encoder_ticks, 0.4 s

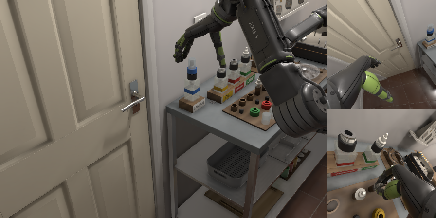R joints 106 57 -121 117 -121 91 -55, 450 -336 85, -1 0 -100, 48 -88 -1, 9, tips 15 34 124, 24 59 125, 7 58 125, -10 40 65, -21 39 59. L joints 131 60 -86 91 92 -97 31, 463 338 442, 0 0 -100, -100 0 0, 96, tips 15 12 123, 21 -106 124, 4 -106 125, -13 -107 122, -28 -104 102. Torso joints 458. Base. Camera 104 1101 831, 45 -71 -54, -85 -52 -4
3257,2696,671,3384,669,3081,1418,9,15,34,124,24,59,125,7,58,125,-10,40,65,-21,39,59,3537,2733,1070,3081,3096,940,2400,96,15,12,123,21,-106,124,4,-106,125,-13,-107,122,-28,-104,102,458,0,0,2048

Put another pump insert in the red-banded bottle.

3292,2704,692,3392,702,3111,1391,0,16,42,122,23,56,125,6,53,124,-10,40,61,-21,40,55,3537,2734,1070,3082,3097,940,2400,96,15,12,123,21,-106,124,4,-106,125,-13,-107,122,-28,-104,102,458,0,0,2048
